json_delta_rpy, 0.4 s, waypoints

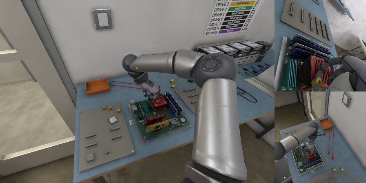R 448 -310 58, 0 0 -100, -78 -62 0, 4, tips 14 27 90, 20 48 92, 5 38 53, -9 36 47. Base. Head -30 42. Camera 123 -42 478, 64 -37 -67, -50 -87 0

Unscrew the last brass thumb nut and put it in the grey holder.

{"arm": {"position": {"x": 1.2, "y": -3.8, "z": 0.3}, "rotation": {"roll": 0.0, "pitch": -0.1, "yaw": 60.3}, "grip": 0.00, "thumb": {"thumb_x": 3.3, "thumb_y": 9.0, "thumb_z": -4.0}, "index": {"index_x": -3.1, "index_y": -8.6, "index_z": -5.2}, "middle": {"middle_x": 0.0, "middle_y": 0.1, "middle_z": 0.0}, "ring": {"ring_x": 0.0, "ring_y": 0.0, "ring_z": -0.1}}, "base": {"forward": 0.0, "left": -0.1, "turn_left": 0.0}, "head": {"pan": -0.1, "tilt": 0.0}}
